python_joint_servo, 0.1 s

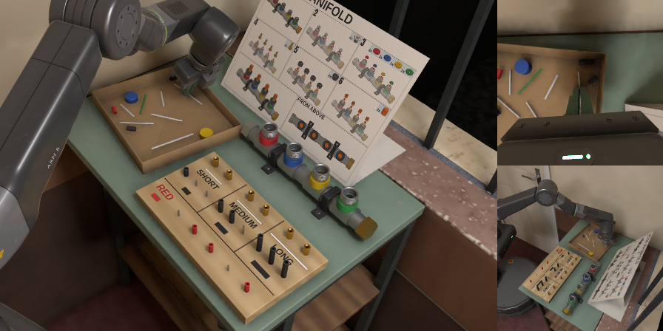R joints -8 78 31 26 62 -75, 817 136 19, 13 42 -90, 95 -30 0, 3. Torso joints 471. Base. Camera -67 -443 855, 63 29 -72, 47 -88 7
arm.servo_j([-0.140, 1.355, 0.543, 0.461, 1.085, -1.313])
arm.gripper.move(0.003)
torso.move(0.471)
base.move(0.000, 0.000, 0.000)

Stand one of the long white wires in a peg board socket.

arm.servo_j([-0.144, 1.348, 0.543, 0.438, 1.095, -1.296])
arm.gripper.move(0.000)
